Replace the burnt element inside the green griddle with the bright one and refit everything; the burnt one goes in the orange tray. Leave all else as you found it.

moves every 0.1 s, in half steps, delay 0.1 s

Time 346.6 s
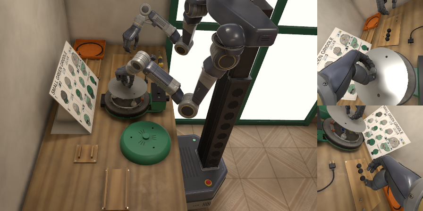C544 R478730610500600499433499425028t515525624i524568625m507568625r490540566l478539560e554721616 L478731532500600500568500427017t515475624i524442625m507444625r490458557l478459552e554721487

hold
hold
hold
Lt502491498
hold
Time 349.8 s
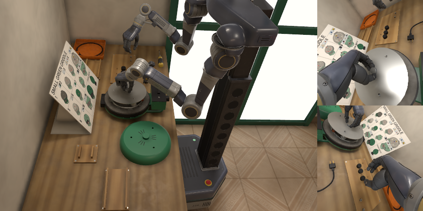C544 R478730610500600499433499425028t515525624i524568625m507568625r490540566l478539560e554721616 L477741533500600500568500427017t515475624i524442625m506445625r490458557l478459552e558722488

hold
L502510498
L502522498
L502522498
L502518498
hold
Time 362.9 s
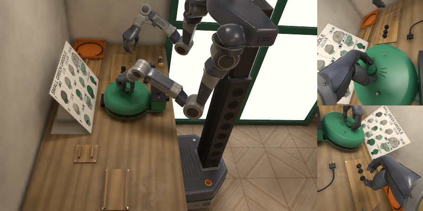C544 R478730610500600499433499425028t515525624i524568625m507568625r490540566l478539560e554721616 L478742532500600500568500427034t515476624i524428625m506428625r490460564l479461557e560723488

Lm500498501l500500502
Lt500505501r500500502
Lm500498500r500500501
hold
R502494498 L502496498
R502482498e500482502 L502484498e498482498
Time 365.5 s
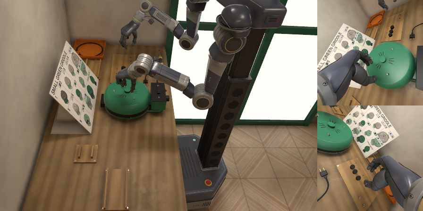C544 R473726610500600499416500446034t515523624i524572626m507571625r490540566l478539560e558705606 L481724514499600500572500431041t515481625i524426625m506425625r490460566l479461559e566705487

R474584499502548500500 L519510387500490498500
R476580501502546502500 L519510389500490498500
R480572502502542502500 L517510389500490500500
R484556500502532502500 L517512389498490500500
R488536501502522500500 L517510389498492500500
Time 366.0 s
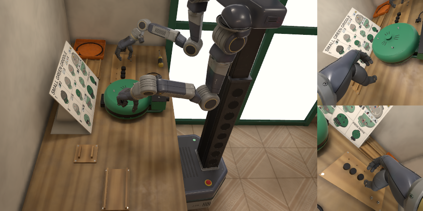C544 R466749610500600500401500488034t515522624i524572626m507571625r490540566l478539560e564706591 L485728479500600500579500439041t515481625i524426625m506425625r490460566l479461559e570705486

R494520501500512500500 L516508397500492500500
L514508409500492500500
R502500500 L512506427498494500500
L510502451498494500500
L505500472
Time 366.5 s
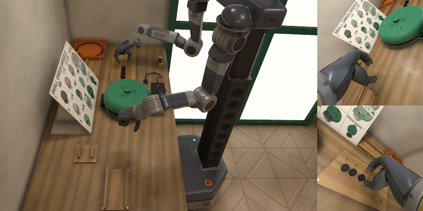C544 R465752610500600500400500493034t515522624i524572626m507571625r490540566l478539560e564706591 L489730457500600500583501444041t515481625i524426625m506425625r490460566l479461559e566704482

L503500490
hold
hold
hold
hold
hold
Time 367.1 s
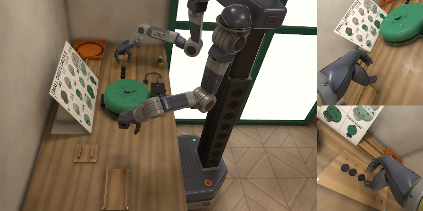C544 R465752610500600500400500493034t515522624i524572626m507571625r490540566l478539560e564706591 L489730455500600500583500444041t515481625i524426625m506425625r490460566l479461559e565704481

hold
L502498502
hold
L502500502
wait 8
R502514500
R502528500
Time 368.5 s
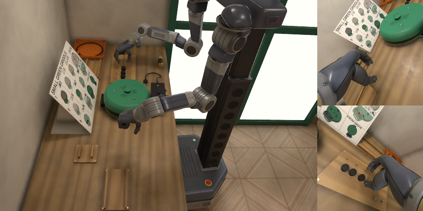C544 R465752610500600500400500493034t515522624i524572626m507571625r490540566l478539560e564706591 L489730456500600500583500444041t515481625i524426625m506425625r490460566l479461559e565704481

R502542500
R502548500
R502540500
R502528500
R502514500
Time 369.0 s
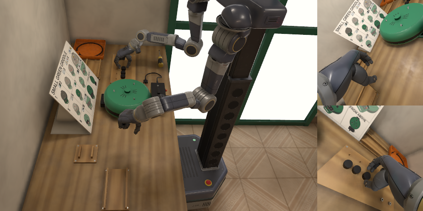C544 R465763610501600500400501493034t515522624i524572626m507571625r490540566l478539560e564706591 L489730456500600500583500444041t515481625i524426625m506425625r490460566l479461559e565704481

hold
hold
Rt500504500i500495499m500496500
Rt500505500i500494500
Ri500494500m500495500
Rt500504500i500495500m500495500
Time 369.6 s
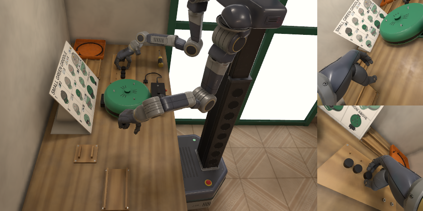C544 R465765610500600500400500493026t515526624i524567625m507568625r490540566l478539560e564706591 L489730456500600500583500444041t515481625i524426625m506425625r490460566l479461559e565704481

Rt500504500i500494500m500495500
Rt500499500i500499500m500495500
Rt500503499i499498499m500499499
Rt501509498i499497499m499499499r500500498l501501498
Rt501512497i499496498m499498498r500500497
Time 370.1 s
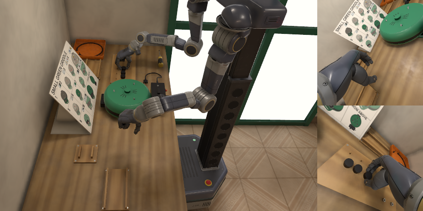C544 R465765610500600500400500493023t515526625i524564626m507563625r490540566l478539560e564706591 L489730456500600500583500444041t515481625i524426625m506425625r490460566l479461559e565704481

Rt501509498i499496499m500498499r500500497l501501497
Ri499495499m500496499r500500497
R502496500r500500497l500500498
R502484500r500500497l500500498
R502470500
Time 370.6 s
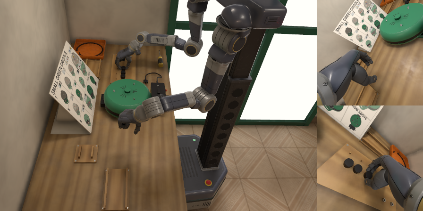C544 R465764610500600500400500493021t515528624i524564626m506564625r490540562l479540556e564706591 L489730456500600500583500444041t515481625i524426625m506425625r490460566l479461559e565704481

R502456498500498502500m500497499r500501497l500501498
R501448492500492500500
R500454482500482500500r500501498l500501498
R499464470500470500500
R501466456500456500500r500501498l500501498
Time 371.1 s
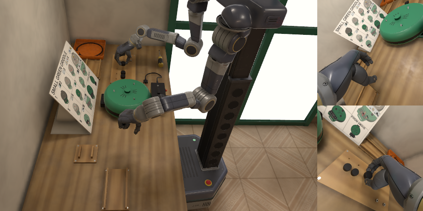C544 R465753608500600500401500486021t515528624i524564626m506564625r490541558l478541553e564706591 L489730456500600500583500444041t515481625i524426625m506425625r490460566l479461559e565704481

R498462445500444500500
R497458439498438500500e473496563
R499458436498436500500t500509498i499494498m500496498r499501499e465492575
R501460436500436500500t500510497i499493498m500495498
R499458436500436500500t500511497
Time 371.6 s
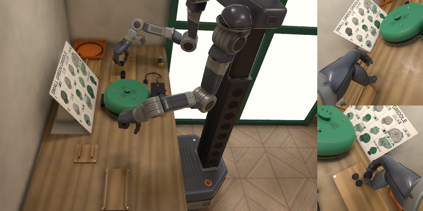C544 R464742591500600501426500433021t515528624i523564626m506564625r490542556l478542551e555704608 L489730456500600500583500444041t515481625i524426625m506425625r490460566l479461559e565704481

R497456435498436500500
R498458433498434500500
R498468431498434500500
R498476427498436500500
R498486425500436500500
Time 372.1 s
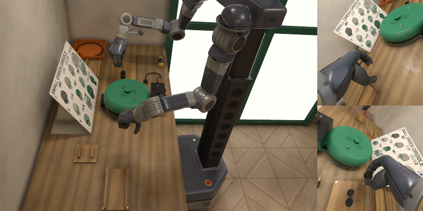C544 R463732572500600500480500402020t514528624i524564625m506563625r490543556l478542551e534695621 L489730456500600500583500444041t515481625i524426625m506425625r490460566l479461559e565704482

R499494423500436500500
R499498421498436500500
R499498423498436500500e408450463
R497498423500436500500
R497500423500436500500
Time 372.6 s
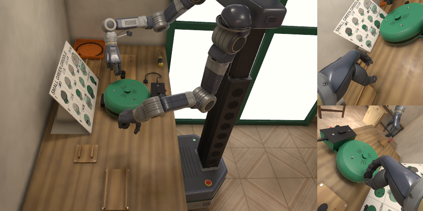C544 R462730553500600500536500407020t514528624i524564625m506563625r490543556l478542551e513685616 L489730456500600500583500444041t515481625i524426625m506425625r490460566l479461559e566704482

R498500427498440500500
R499500436498448502500
R502502450500458502500
R502510464500468500500
R502522480500482500500t502509498i499494498m500496499
